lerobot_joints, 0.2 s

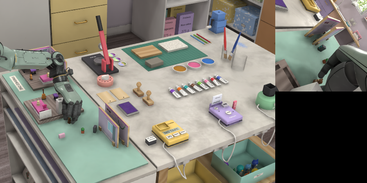R joints -27 20 49 -41 -84 92, 544 83 793, -20 -17 -96, 51 -86 5, 11, tips 19 35 149, 21 78 150, 8 53 89, -13 48 80. Torso joints 821. Camera 251 -1519 1951, 30 79 -53, 95 -32 5
{"j1.pos": -27.0, "j2.pos": 20.5, "j3.pos": 49.0, "j4.pos": -41.0, "j5.pos": -84.0, "j6.pos": 91.6, "grip.pos": 9, "thumb_x.pos": 19.0, "thumb_y.pos": 35.3, "thumb_z.pos": 148.8, "index_x.pos": 20.6, "index_y.pos": 77.5, "index_z.pos": 150.5, "middle_x.pos": 8.3, "middle_y.pos": 52.6, "middle_z.pos": 89.4, "ring_x.pos": -13.1, "ring_y.pos": 48.1, "ring_z.pos": 79.7, "t1.pos": 820.8}

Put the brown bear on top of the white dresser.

{"j1.pos": -27.0, "j2.pos": 20.4, "j3.pos": 49.0, "j4.pos": -41.0, "j5.pos": -84.1, "j6.pos": 91.5, "grip.pos": 2, "thumb_x.pos": 19.9, "thumb_y.pos": 40.9, "thumb_z.pos": 148.8, "index_x.pos": 21.4, "index_y.pos": 72.2, "index_z.pos": 150.4, "middle_x.pos": 8.3, "middle_y.pos": 52.7, "middle_z.pos": 89.1, "ring_x.pos": -13.1, "ring_y.pos": 48.1, "ring_z.pos": 79.4, "t1.pos": 820.8}
